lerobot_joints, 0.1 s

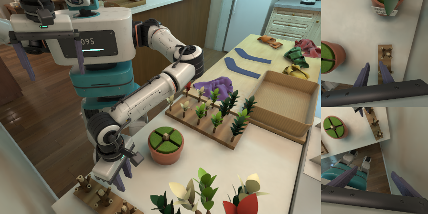R joints 129 20 -88 106 -45 104 -112, 285 -75 428, -9 -17 -98, 36 -92 13, 128. L joints 91 20 -103 78 94 -80 119, 521 103 142, -1 3 -100, 88 -47 -2, 36. Torso joints 374. Base. Camera 808 201 694, -76 7 -65, 11 99 -2
{"right_j1.pos": 129.2, "right_j2.pos": 20.2, "right_j3.pos": -88.1, "right_j4.pos": 105.6, "right_j5.pos": -45.4, "right_j6.pos": 104.2, "right_j7.pos": -112.4, "right_grip.pos": 100, "left_j1.pos": 91.5, "left_j2.pos": 20.5, "left_j3.pos": -103.1, "left_j4.pos": 78.2, "left_j5.pos": 93.5, "left_j6.pos": -79.7, "left_j7.pos": 119.1, "left_grip.pos": 28, "t1.pos": 374.0, "forward.pos": 0.0, "left.pos": 0.0, "turn_left.pos": 0.0}

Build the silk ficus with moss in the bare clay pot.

{"right_j1.pos": 129.2, "right_j2.pos": 20.1, "right_j3.pos": -88.1, "right_j4.pos": 105.5, "right_j5.pos": -45.4, "right_j6.pos": 104.2, "right_j7.pos": -112.4, "right_grip.pos": 100, "left_j1.pos": 90.6, "left_j2.pos": 12.9, "left_j3.pos": -102.0, "left_j4.pos": 71.7, "left_j5.pos": 94.1, "left_j6.pos": -79.5, "left_j7.pos": 115.5, "left_grip.pos": 28, "t1.pos": 373.8, "forward.pos": -0.1, "left.pos": 0.0, "turn_left.pos": 0.0}
